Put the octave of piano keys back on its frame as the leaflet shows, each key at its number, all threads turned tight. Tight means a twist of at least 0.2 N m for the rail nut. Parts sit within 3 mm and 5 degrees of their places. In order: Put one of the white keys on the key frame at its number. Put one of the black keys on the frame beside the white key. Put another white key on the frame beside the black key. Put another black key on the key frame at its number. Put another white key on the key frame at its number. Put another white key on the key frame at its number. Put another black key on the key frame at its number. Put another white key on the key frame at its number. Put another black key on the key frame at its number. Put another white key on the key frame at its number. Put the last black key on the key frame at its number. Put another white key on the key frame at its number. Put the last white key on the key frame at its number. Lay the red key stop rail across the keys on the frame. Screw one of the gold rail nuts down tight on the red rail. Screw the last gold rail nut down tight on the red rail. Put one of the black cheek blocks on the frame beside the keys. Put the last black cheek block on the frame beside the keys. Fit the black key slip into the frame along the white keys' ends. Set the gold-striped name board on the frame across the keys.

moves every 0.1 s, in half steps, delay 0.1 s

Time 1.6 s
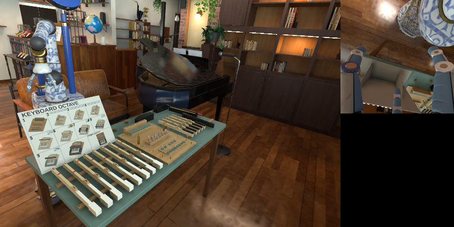C523 R319591528501600501574499568142t500418647i571541647m429541647e293507602

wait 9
Rt500501500i499499500m501499500
Ri496497501m504497501
Rt500520506i483490505m517490505
Rt500526507i482490505m518490505
Rt500526506i484491504m516491504
Rt500527503i489494501m511494501
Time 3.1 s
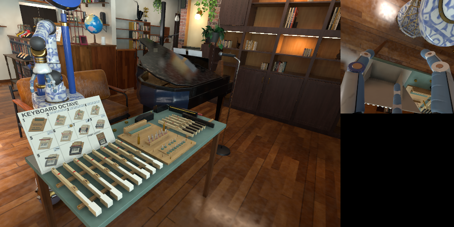C523 R319591528501600501574499568110t500439653i556532651m444532651e293507602

Rt500527501i493496500m507496500
Rt500521499i494497499m506497499
Rt500514498i495497499m505497499
Rt500509497i495497499m505497499
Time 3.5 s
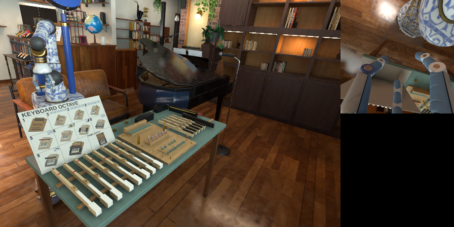C523 R319591528501600501574499568076t500468654i546527651m454527651e293507602

Rt500509495i495497498m505497498
Rt500509495i495497498m505497498
Rt500507495i495497498m505497498
R500498500i495497498m505497498
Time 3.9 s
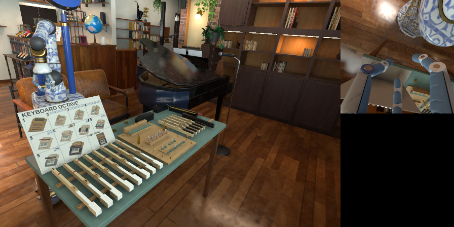C523 R319591528501600501574499568058t500480649i540523649m460523649e293507602

R500490500t500502499i495497498m505497498e500490500
R500474500e500474500
R500458500e500460500
R500448500e500456502
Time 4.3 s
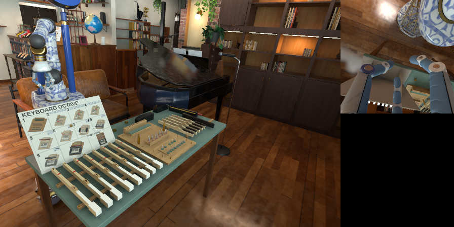C523 R319587528501600501574499568049t500482647i534520647m466520647e293505602

R500448500e500456502
R500454500e500458500
R500462500e500458498
R500476500e500462496
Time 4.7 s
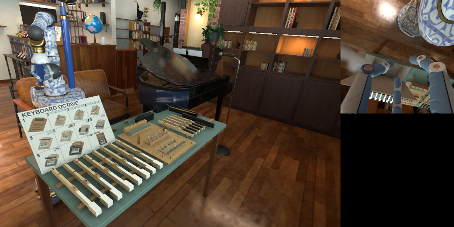C523 R319576528501600501574499568048t500483647i534520647m466520647e293496602

hold
hold
hold
hold
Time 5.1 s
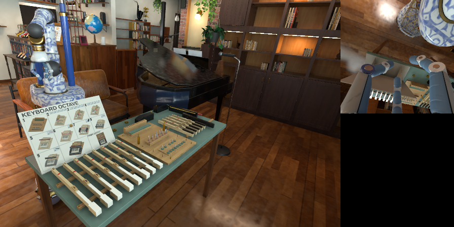C523 R319575528501600501574499568048t500483647i534520647m466520647e293491601

hold
B500499501
B500496502
B501492505
B502488508
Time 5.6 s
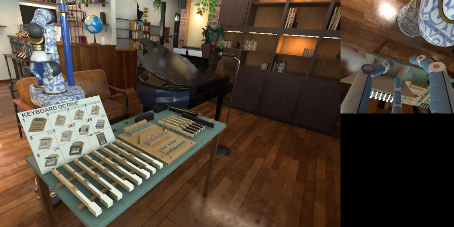C523 R319574528500600501573499568048t500483647i534520647m466520647e293491601

B503483511
B503478514
B503474516
B504470519
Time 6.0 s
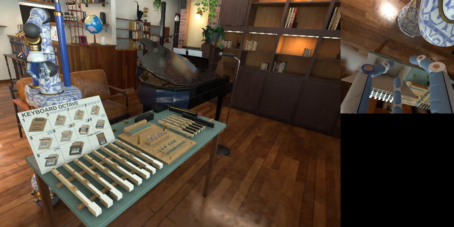C523 R317574523500600501571499571048t500483647i534520647m466520647e289491596

B505466522
B506462524
B507458526
B507454529
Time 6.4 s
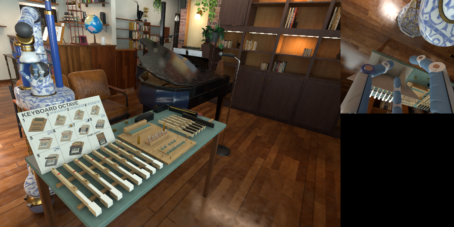C523 R313574514500600501566499575048t500483647i534520647m466520647e281491586

B507452531
B508449533
B509446535
B509443536
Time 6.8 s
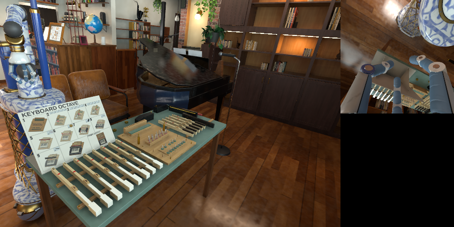C523 R308574500500600501559499581048t500483647i534520647m466520647e270491569

B510441538
B510439539
B510437540
B510436541
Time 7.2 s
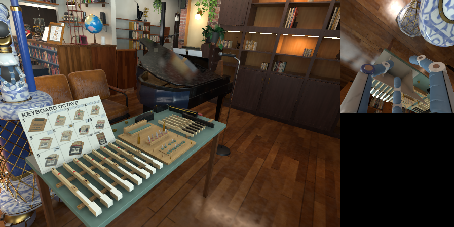C523 R305574483500600501549499587048t500483647i534520647m466520647e259491548

B511435541
B511434541
B511434542
B511434542
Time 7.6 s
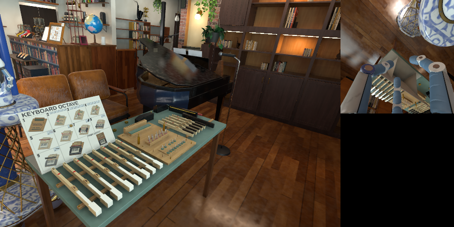C523 R303574464500600501539499592048t500483647i534520647m466520647e250491523

B511435542
B511435542
B511436541
B510437540
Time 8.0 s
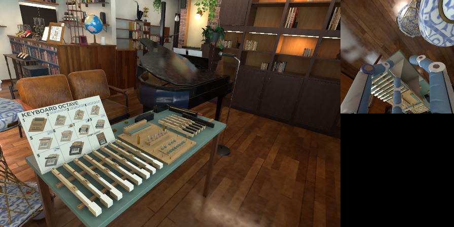C523 R304574446500600501527499596048t500483647i534520647m466520647e244491497

B510439539
B510441538
B510442537
B509445535
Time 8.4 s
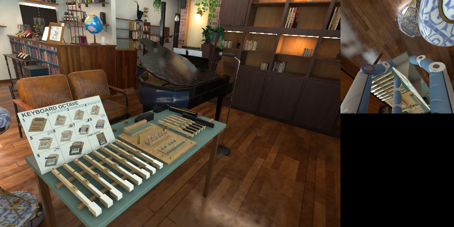C523 R307574428500600501516499599048t500483647i534520647m466520647e241491473

B508448533
B507451531
B507454529
B507457527
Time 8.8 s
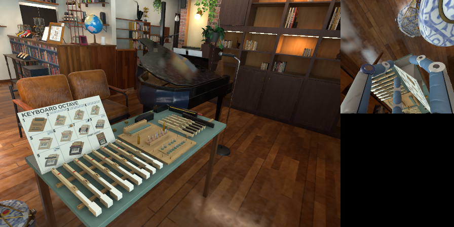C523 R311574414500600501506499600048t500483647i534520647m466520647e241491451

B506461525
B505465523
B504469520
B504473517
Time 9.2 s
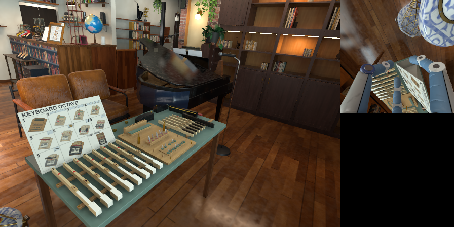C523 R314574404500600501499499600048t500483647i534520647m466520647e243491435

B503477514
B503482511
B502487509
B501491506
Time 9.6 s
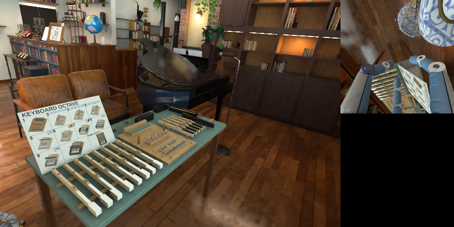C523 R317574398500600501495499600048t500483647i534520647m466520647e244491426

hold
B501497501
B501496503
B502492506
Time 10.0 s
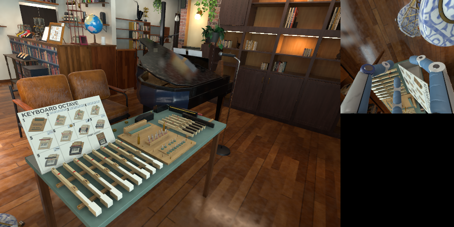C523 R317574397500600501494499600048t500483647i534520647m466520647e244491423

B504488508
B505484510
B506481513
B508477516
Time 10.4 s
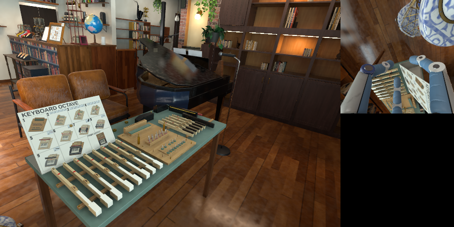C523 R320574394500600501492499600048t500483647i534520647m466520647e246491419

B509473518
B510469521
B511465523
B513462525
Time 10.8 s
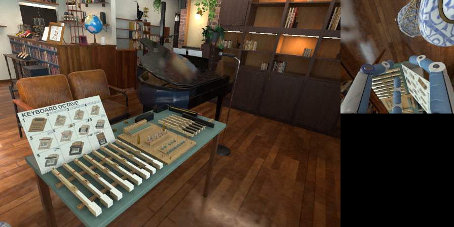C523 R326574387500600501486499599048t500483647i534520647m466520647e250491409

B514459528
B515456530
B516452532
B517449534
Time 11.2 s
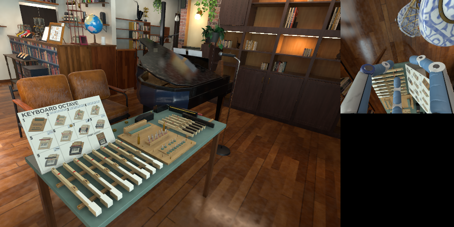C523 R335574378500600501478499597048t500483647i534520647m466520647e258491394

B518447536
B519444537
B520441539
B521439541
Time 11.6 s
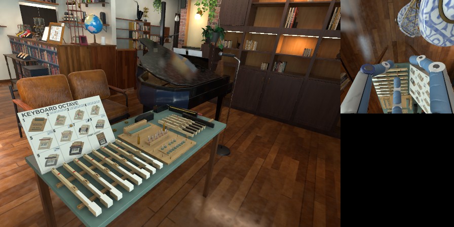C523 R349574367500600501467499595048t500483647i534520647m466520647e270491375

B522437543
B523435544
B523433545
B524432546
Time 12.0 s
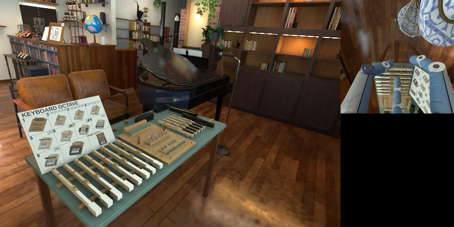C523 R366574355499600501456499590048t500483647i534520647m466520647e286491354

B525430547
B525429548
B525429548
B526428549
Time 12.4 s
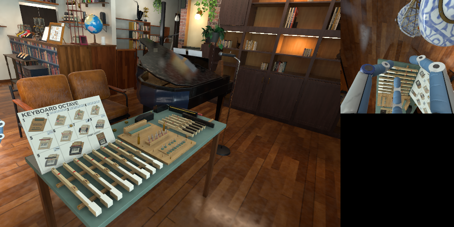C523 R387574346499600501444499583048t500483647i534520647m466520647e307491334

B526427550
B526425550
B526426549
B527426550
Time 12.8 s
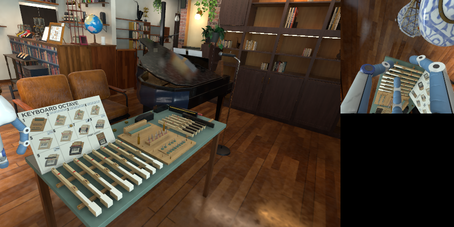C523 R409574339499600501432499574048t500483647i534520647m466520647e332491316

B527426550
B526426550
B525427549
B525428549
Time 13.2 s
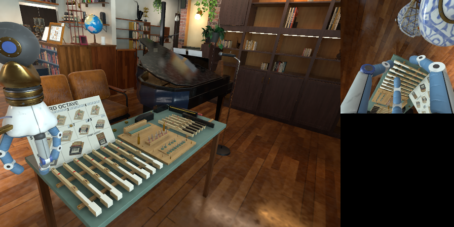C523 R433574336499600500422499563048t500483647i534520647m466520647e360491301

B525430548
B525430547
B524432546
B523433545
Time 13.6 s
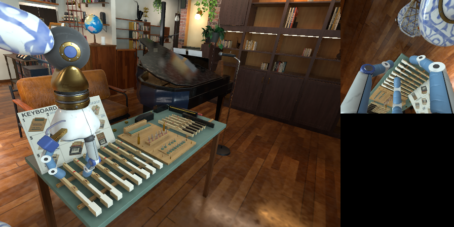C523 R455574336499600500414499551048t500483647i534520647m466520647e389491291

B523435544
B522437542
B521440540
B520442539
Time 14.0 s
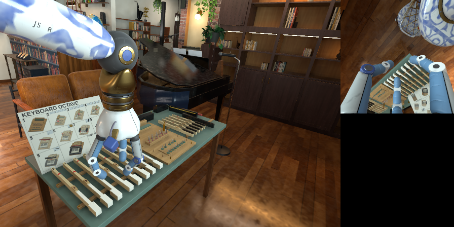C523 R476574339499600500408499540048t500483647i534520647m466520647e416491286

B519444538
B518447536
B517449534
B516453531
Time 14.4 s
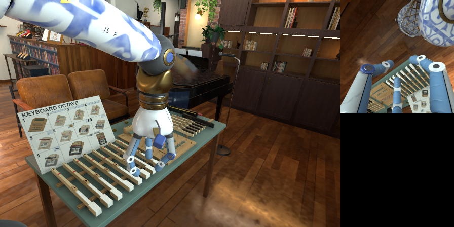C523 R493574343499600500405499530048t500483647i534520647m466520647e439491284

B515456530
B514459528
B513462525
B511466522
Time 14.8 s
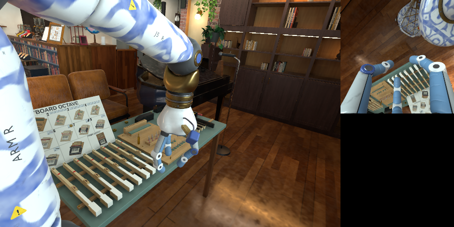C523 R506574348499600500402499522048t500483647i534520647m466520647e458491285

B510469521
B509473518
B507477515
B506481513
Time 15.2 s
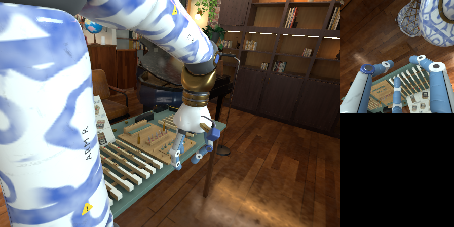C523 R515574352499600500401499516048t500483647i534520647m466520647e472491286

B505484511
B504488508
B502492505
hold
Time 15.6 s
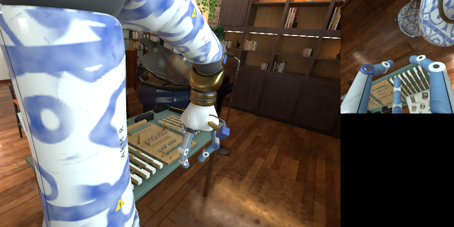C523 R519574354499600500401499513048t500483647i534520647m466520647e478491287

B502498502
B505495505
B509491510
B513486515
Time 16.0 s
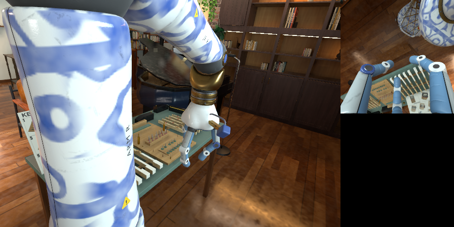C523 R519574355499600500401499512048t500483647i534520647m466520647e480491288

B517482519
B521478524
B525474528
B529470532
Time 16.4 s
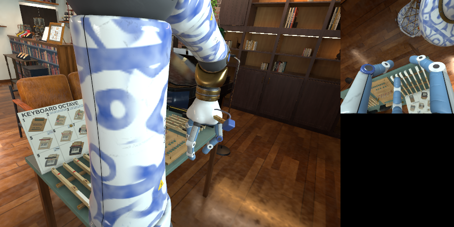C523 R523574364499600500400499506048t500483647i534520647m466520647e488491294

B534466537
B537462541
B540459544
B543457546
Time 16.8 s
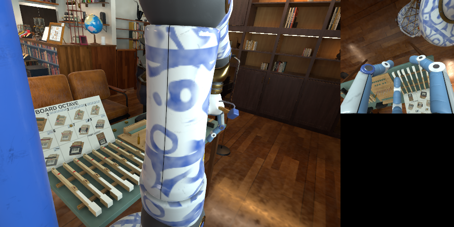C523 R530574381499600500400499495048t500483647i534520647m466520647e501491306

B546454550
B548452552
B550451554
B552449556
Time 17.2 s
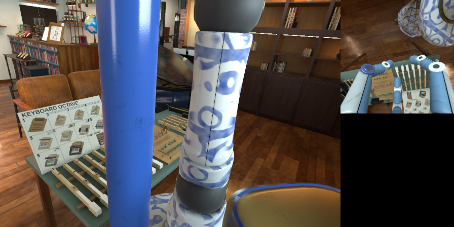C523 R535574404499600500402499480048t500483647i534520647m466520647e517491326

B553448557
B554447558
B555447559
B554447558
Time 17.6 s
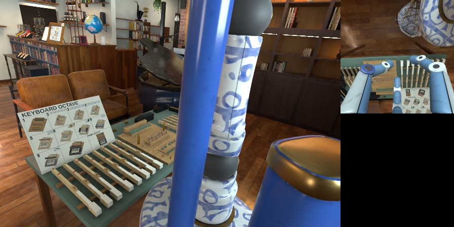C523 R536574432499600500407499464048t500483647i534520647m466520647e532491351

B554447558
B553448557
B552448556
B550450554
